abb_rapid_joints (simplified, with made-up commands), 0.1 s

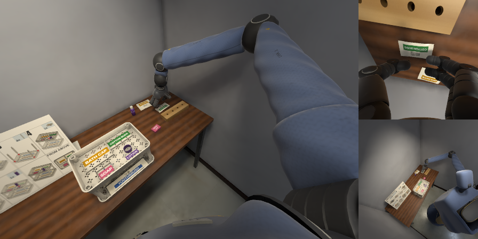R joints 99 26 -116 91 -57 -9 32, 915 -96 69, 33 5 -94, -52 84 -13, 32, tips 0 -28 158, 15 26 160, -15 27 160. Torso joints 714. Base. Head -15 47. Camera 135 -26 710, 66 -18 -73, -27 -96 0
MoveAbsJ [99.2,26.0,-115.7,91.5,-57.4,-8.6,32.1], v10, fine, tool0;
g_MoveTo 31.9;
Set_thumb [0.0,-28.1,158.5];
Set_index [15.2,26.1,160.1];
Set_middle [-15.2,26.5,160.3];
Set_torso [714.3];
Set_base [0.0,0.0,0.0];
Set_head [-15.4,46.6];

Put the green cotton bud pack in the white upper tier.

MoveAbsJ [98.7,24.3,-115.8,87.5,-59.5,-3.9,30.5], v200, fine, tool0;
g_MoveTo 32.4;
Set_thumb [0.0,-28.5,159.0];
Set_index [15.2,26.0,160.2];
Set_middle [-15.2,26.8,160.2];
Set_head [-15.3,46.6];
